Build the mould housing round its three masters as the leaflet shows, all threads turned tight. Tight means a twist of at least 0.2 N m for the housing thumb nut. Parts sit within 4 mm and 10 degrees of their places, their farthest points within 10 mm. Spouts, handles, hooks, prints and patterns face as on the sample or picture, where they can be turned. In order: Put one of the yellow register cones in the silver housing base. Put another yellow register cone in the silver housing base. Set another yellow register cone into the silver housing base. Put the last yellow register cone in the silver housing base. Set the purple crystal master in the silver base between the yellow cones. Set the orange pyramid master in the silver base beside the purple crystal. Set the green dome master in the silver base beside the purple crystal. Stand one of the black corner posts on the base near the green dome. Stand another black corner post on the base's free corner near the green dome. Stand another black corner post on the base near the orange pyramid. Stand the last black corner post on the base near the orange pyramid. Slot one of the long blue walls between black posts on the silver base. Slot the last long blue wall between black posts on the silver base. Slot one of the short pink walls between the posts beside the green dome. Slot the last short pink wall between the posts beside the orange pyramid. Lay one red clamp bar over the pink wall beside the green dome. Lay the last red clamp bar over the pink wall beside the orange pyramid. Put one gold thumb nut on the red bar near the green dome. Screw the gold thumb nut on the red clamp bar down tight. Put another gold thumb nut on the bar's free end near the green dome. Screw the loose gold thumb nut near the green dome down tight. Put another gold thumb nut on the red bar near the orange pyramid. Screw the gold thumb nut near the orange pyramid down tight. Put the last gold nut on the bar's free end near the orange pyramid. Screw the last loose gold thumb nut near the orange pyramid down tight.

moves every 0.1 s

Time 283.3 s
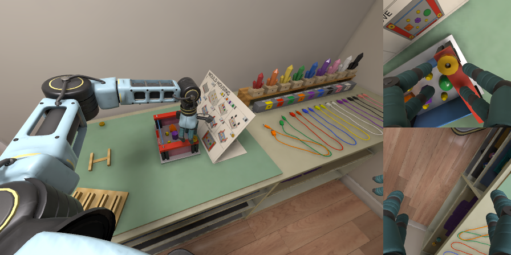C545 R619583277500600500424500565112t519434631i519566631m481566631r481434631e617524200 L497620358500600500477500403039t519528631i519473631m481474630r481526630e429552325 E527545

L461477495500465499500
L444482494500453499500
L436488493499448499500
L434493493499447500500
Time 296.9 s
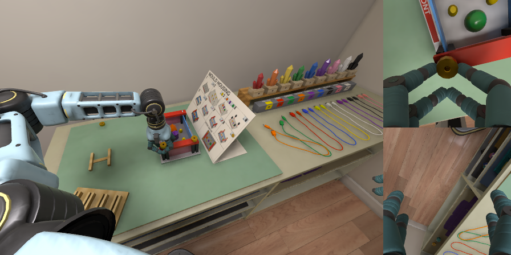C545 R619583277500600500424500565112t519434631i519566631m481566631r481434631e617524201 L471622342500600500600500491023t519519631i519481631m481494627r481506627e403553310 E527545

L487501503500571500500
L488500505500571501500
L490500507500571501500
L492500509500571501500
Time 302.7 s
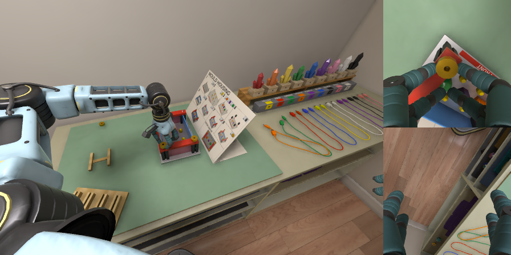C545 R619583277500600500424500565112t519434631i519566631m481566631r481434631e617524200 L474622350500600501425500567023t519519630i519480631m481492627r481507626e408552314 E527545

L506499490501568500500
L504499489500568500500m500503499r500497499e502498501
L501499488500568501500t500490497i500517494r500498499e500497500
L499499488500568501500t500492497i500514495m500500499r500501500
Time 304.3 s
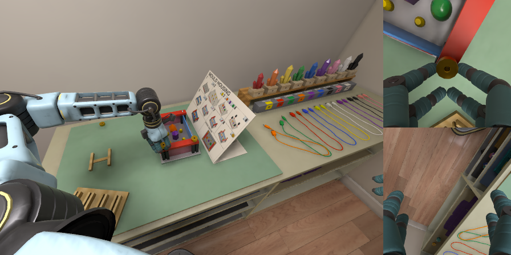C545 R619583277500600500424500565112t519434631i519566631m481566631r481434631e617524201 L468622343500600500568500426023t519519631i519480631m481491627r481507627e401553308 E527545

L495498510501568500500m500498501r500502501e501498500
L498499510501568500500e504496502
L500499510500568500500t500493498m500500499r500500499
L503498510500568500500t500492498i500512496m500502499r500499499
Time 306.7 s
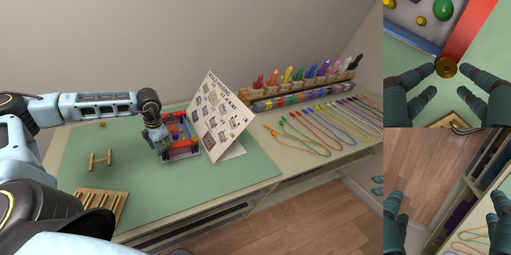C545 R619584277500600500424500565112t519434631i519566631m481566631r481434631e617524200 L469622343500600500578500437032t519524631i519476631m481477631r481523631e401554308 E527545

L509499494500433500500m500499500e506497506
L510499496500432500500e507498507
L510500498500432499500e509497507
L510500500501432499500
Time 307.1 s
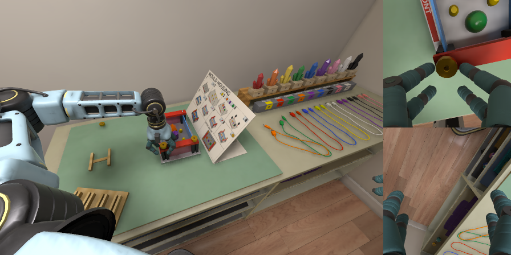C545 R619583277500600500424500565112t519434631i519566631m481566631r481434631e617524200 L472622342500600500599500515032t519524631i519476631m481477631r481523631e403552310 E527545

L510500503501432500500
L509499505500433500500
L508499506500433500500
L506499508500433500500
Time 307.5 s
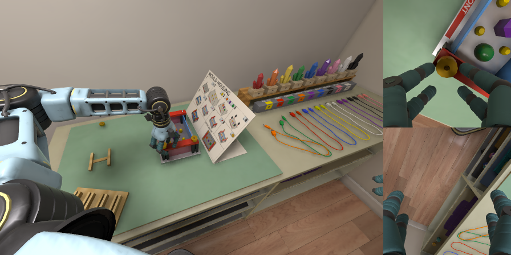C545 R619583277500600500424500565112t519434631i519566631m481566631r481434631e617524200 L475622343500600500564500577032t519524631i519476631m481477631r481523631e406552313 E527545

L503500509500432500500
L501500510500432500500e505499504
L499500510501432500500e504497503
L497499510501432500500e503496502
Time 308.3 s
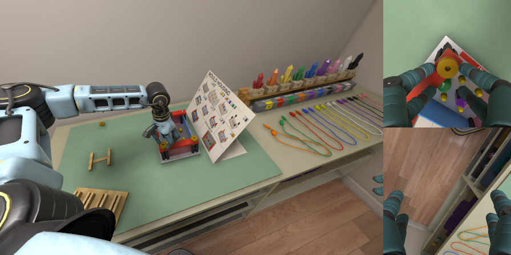C545 R619583277500600500424500565112t519434631i519566631m481566631r481434631e617524200 L474621350500600500417500556032t519524631i519476631m481477631r481523631e408552314 E527545

L489500502500432500500
L490500501500436500500e494499495
L492499499500456500500
L496499499500478500500
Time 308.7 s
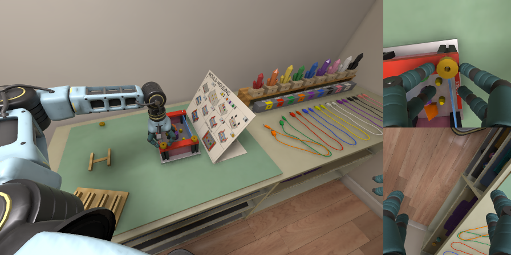C545 R619583277500600500424500565112t519434631i519566631m481566631r481434631e617524200 L471622351500600500401500483032t519524631i519476631m481477631r481523631e406552313 E527545

hold
hold
hold
L500500499500501500500t500495500i500505500m500505500r500495500
L500500499500506500500
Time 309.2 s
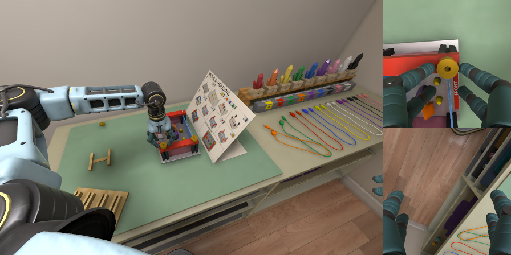C545 R619583277500600500424500565112t519434631i519566631m481566631r481434631e617524200 L470622351500600500403500478030t519523631i519477631m481477631r481523631e406552312 E527545

L503500499500524500500t500495500i500505500r500495500
L507500499500544500500t500498499i500504499m500503499r500497499
L510500498500559500500t500494498i500510496m500508497r500492497
L510499496501565500500t500491496i500516494m500513495r500487495
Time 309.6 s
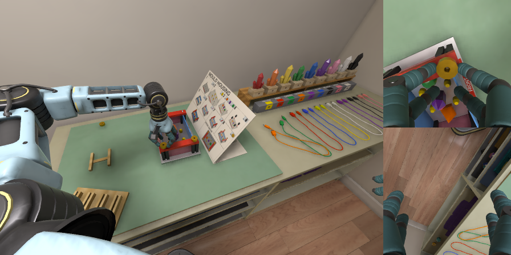C545 R619583277500600500424500565112t519434631i519566631m481566631r481434631e617524200 L472622351500600500402500522024t519520631i519480631m481483630r481517630e407552314 E527545

L509499494501567500500t500490496m500512495r500488495e506498504
L508499492500568500500t500488496i500517494m500509496r500491496e506496504
L507499490500568500500t500489497m500505499r500495499
L505499489500568500500
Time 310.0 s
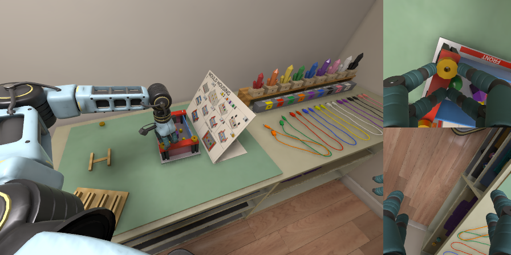C545 R619583277500600500424500565112t519434631i519566631m481566631r481434631e617524200 L475622349500600500450500587023t519519630i519481631m481493626r481507626e408551315 E527545

L502499488500568500500
L500500488500567501500
L498500488500567501500t500490497i500514495m500501499r500499499
L496499489500567500500t500491498i500512496m500499500r500501500e496499496
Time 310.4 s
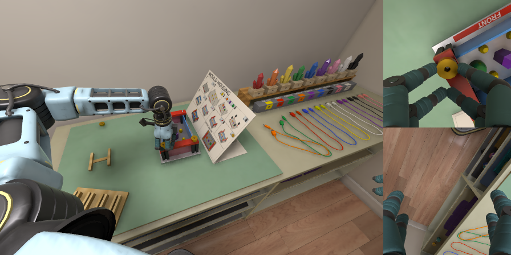C545 R619583277500600500424500565112t519434631i519566631m481566631r481434631e617524200 L476622345499600501531500595023t519519631i519481631m481493627r481507627e407552314 E527545

L493499490500568500500t499492498i500511497m500498501r500502501e493497494
L492499492500568500500t499493498m500498501r500502501
L490500493500568500500i500511497m500498501r500502501
L489500495500568501500t500494498i500510497m500497501r500503501
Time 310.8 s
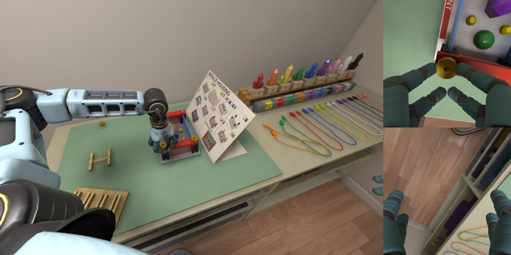C545 R619583277500600500424500565112t519434631i519566631m481566631r481434631e617524200 L474622342500600501587500550023t518519631i519480631m481491628r481508628e404552311 E527545

L489500497500568501500t500495499i500509498m500497501r500503501
L489500500500567501500m500497501r500503501
L489500502499567500500i500509497m500499500r500501500
L490500504499568500500
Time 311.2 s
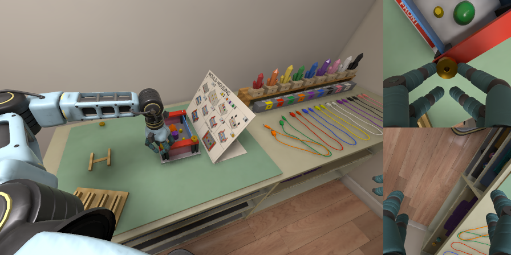C545 R619583277500600500424500565112t519434631i519566631m481566631r481434631e617524200 L469622342500600501592500460024t519519631i519480631m481488629r481511629e402553309 E527545

L491500506500568500500e498499497
Re501502501 L493500508500568500500e500497500
L495500509500568501500e503497503
L497500510500568501500t500494498i500510497e504498504
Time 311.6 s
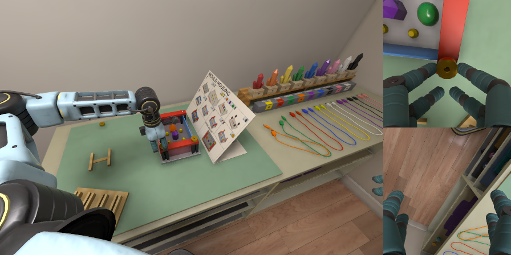C545 R619583277500600500424500565112t519434631i519566631m481566631r481434631e617524200 L467622345500600500531500405023t519520631i519480631m481489628r481511629e401553308 E527545

L499500510500568501500
L501500510500567500500m500501500r500499500
L503500509500567500500t500493498i500511497
L505500508500564500500i500512496m500503499r500497499
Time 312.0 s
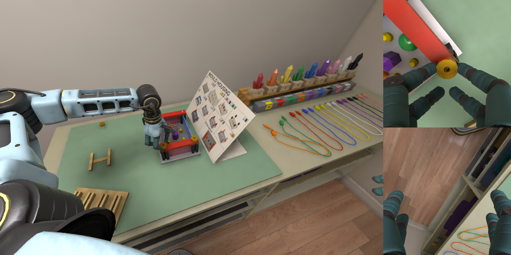C545 R619583277500600500424500565112t519434631i519566631m481566631r481434631e617524200 L467622348500600500460500408023t519519631i519480631m481489628r481511629e403553310 E527545

L504500505500545500500m500502499r500498499
hold
L500500500501507500500i500511497m500499500r500501500
Lt500494498i500510497
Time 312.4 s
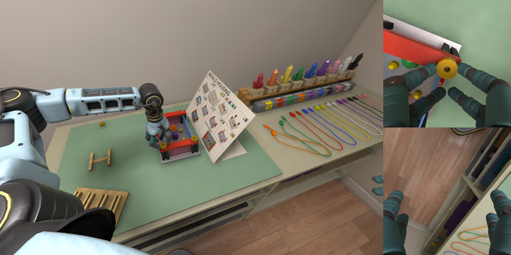C545 R619583277500600500424500565112t519434631i519566631m481566631r481434631e617524200 L468622350500600500421500439023t519519631i519480631m481491628r481509628e404553311 E527545

hold
Lt500495499i500508498
L499500500500499500500t500498500i500503499
L499500499500494500500t500501500i500499500
L497500497500476500500t500503500i500497500m500497500r500503500
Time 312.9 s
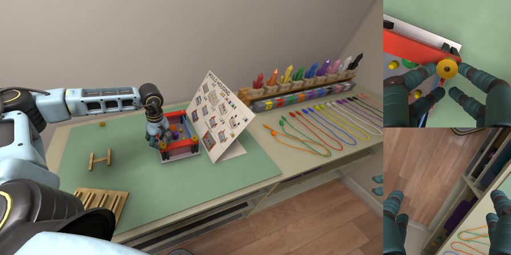C545 R619583277500600500424500565112t519434631i519566631m481566631r481434631e617524200 L468622350500600500422500437025t519520631i519479631m481490628r481510628e404553311 E527545

L495500494500456500500t500504500i500496500m500496500r500504500e497499496
L494500492500441500500e495498495
L495499490500434500500t500501500i500499500m500495501r500505501
L498499488500433500500m500493502r500507502
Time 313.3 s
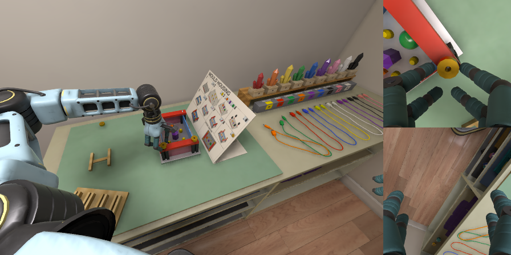C545 R619583277500600500424500565112t519434631i519566631m481566631r481434631e617524200 L467622348500600500474500403032t519524631i519476631m481486628r481514628e402552309 E527545

L500499488500432500500m500492502r500508502
L502500488500432499500m500494502r500507502
L504500490501432499500m500496502
L506500491500433500500m500497501r500503501e502498501
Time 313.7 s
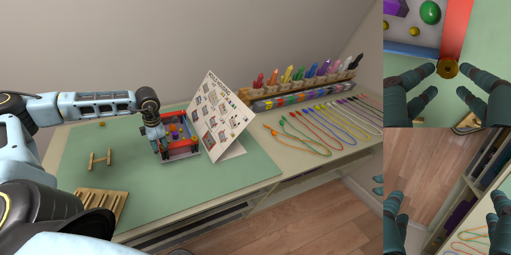C545 R619583277500600500424500565112t519434631i519566631m481566631r481434631e617524200 L467622344500600500554500416032t519524631i519476631m481478631r481522630e401553308 E527545

L508499492500433500500e505497505
L510499494500432500500e506497506
L511499496500432500500e507498507
L510500498500432500500e507499507
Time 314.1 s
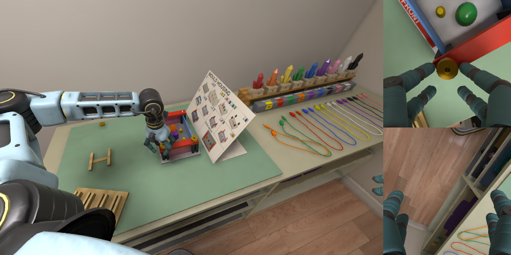C545 R619583277500600500424500565112t519434631i519566631m481566631r481434631e617524200 L470622342500600500596500474032t519524631i519476631m481477631r481523631e403553310 E527545

L510499500500433500500e509498508
L510499502500433500500e509498508
L509499505501432500500e509499508
L507500507501432500500e509498507
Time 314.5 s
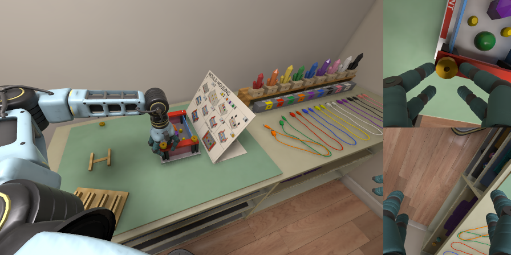C545 R619583277500600500424500565112t519434631i519566631m481566631r481434631e617524200 L474622343500600500578500562032t519524631i519476631m481476631r481523631e406552313 E527545

L506500508500432500500
L504500509500433499500
L502499510500433499500
L499499510501433500500
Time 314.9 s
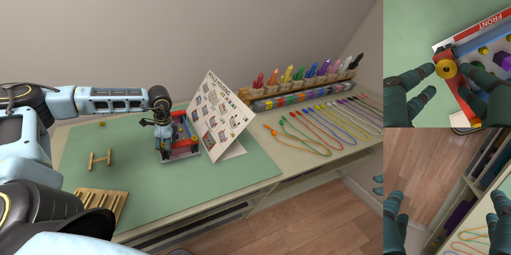C545 R619583277500600500424500565112t519434631i519566631m481566631r481434631e617524200 L476622346500600500517500599032t519524631i519476631m481476631r481523631e408552314 E527545

L497500509500432500500
L495500509500432500500e502497501
L493499508500432500500
L491499507500433500500
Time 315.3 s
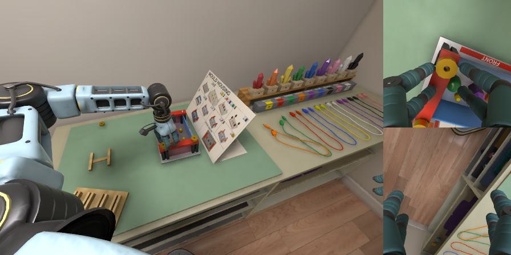C545 R619583277500600500424500565112t519434631i519566631m481566631r481434631e617524200 L475622350500600500438500578032t519524631i519476631m481476631r481523631e408551315 E527545

L490500505500433500500
L489500502501432500500
L489499500501436500500
L492499499500456500500
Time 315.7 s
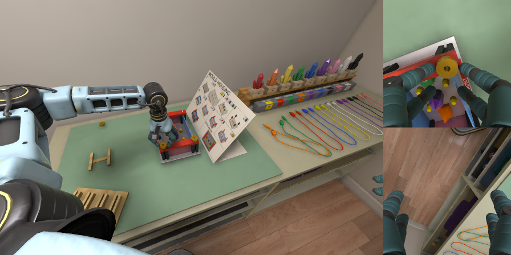C545 R619583277500600500424500565112t519434631i519566631m481566631r481434631e617524200 L471622351500600500400500497032t519524631i519476631m481476631r481523631e406552313 E527545

L496499499500478500500
hold
hold
hold
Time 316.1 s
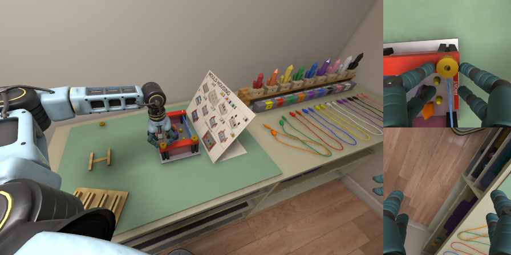C545 R619583277500600500424500565112t519434631i519566631m481566631r481434631e617524200 L470622351500600500403500478032t519524631i519476631m481476631r481523631e406553313 E527545

L500500499500501500500t500495500i500506500m500505500r500495500
L500500499500505500500
L503500499500524500500t500495500m500505500r500495500
L507499499500545500500t500498499i500504498m500503499r500497499e507497505
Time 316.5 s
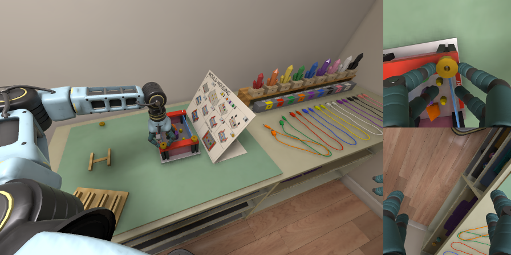C545 R619583277500600500424500565112t519434631i519566631m481566631r481434631e617524200 L471622352500600500400500494025t519520632i519479632m481481631r481518631e406553313 E527545

L510499497500560500500t500494497i500511496m500508497r500492497e508495506
L510499495500565500500t500490496i500517494m500513495r500487495
L509499493500567499500
L507499492500567499500t500489497i500518494m500509497r500491497
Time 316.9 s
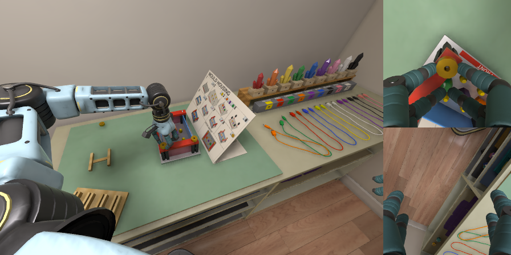C545 R619583277500600500424500565112t519434631i519566631m481566631r481434631e617524200 L474622350500600500420500559023t519519630i519481631m481491627r481508627e408552314 E527545

L506499490500567500500
L504499489500568500500m500503499r500497499
L502499488500568500500t500491497i500516494m500501499r500499499e499498499
L499499488500568500500t500492497i500514495m500499500r500501500e497499498
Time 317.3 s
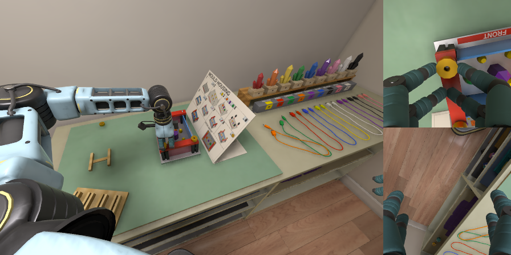C545 R619583277500600500424500565112t519434631i519566631m481566631r481434631e617524200 L476622347501600500490500600023t519519631i519480631m481493627r481507627e408552314 E527545

L497499488500567500500t499493498i500512496m500498501r500502501e497497497
L494499489500567500500m500498501r500502501
L492499491500568500500
L491499492500568500500
